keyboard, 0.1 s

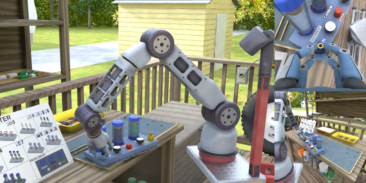R -139 599 1311, 16 83 53, 95 1 -30, 9, tips 18 -11 146, 18 13 147, -18 5 145, -18 -4 145. Base. Camera 670, 0 24 97, 100 -1 0

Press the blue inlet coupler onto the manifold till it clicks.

> f2 x9 thumb 0 2 -1 index -2 0 2
